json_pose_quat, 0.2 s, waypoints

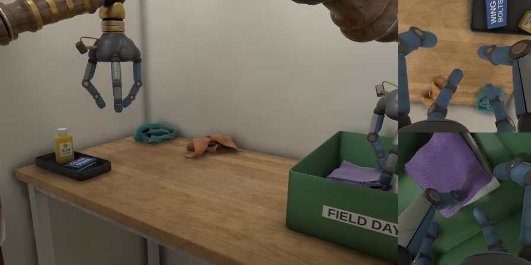R 651 -483 85, 2 18 -98, -6 -98 -18, 30, tips 0 -13 179, 72 0 179, 0 37 181, -90 0 179. L 478 179 198, 0 0 -100, -71 70 0, 40, tips 0 42 179, 70 0 179, 0 -17 179, -69 0 179. Base. Camera -181 -481 339, 83 50 -25, 52 -86 0
{"right": {"position": [0.651, -0.483, 0.085], "rotation": [0.090, -0.995, 0.030, -0.006], "gripper": 0.030, "thumb": [0.000, -0.013, 0.179], "index": [0.072, 0.000, 0.179], "middle": [0.000, 0.037, 0.181], "ring": [-0.090, 0.000, 0.179]}, "left": {"position": [0.478, 0.179, 0.198], "rotation": [0.002, 0.385, -0.923, 0.002], "gripper": 0.040, "thumb": [0.000, 0.042, 0.179], "index": [0.070, 0.000, 0.179], "middle": [0.000, -0.017, 0.179], "ring": [-0.069, 0.000, 0.179]}, "base": [0.000, 0.000, 0.000]}

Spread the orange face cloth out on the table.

{"right": {"position": [0.650, -0.483, 0.105], "rotation": [0.059, -0.998, 0.030, -0.005], "gripper": 0.033, "thumb": [0.000, -0.012, 0.179], "middle": [0.000, 0.041, 0.181]}, "left": {"position": [0.479, 0.179, 0.198], "rotation": [0.002, 0.385, -0.923, 0.003]}}
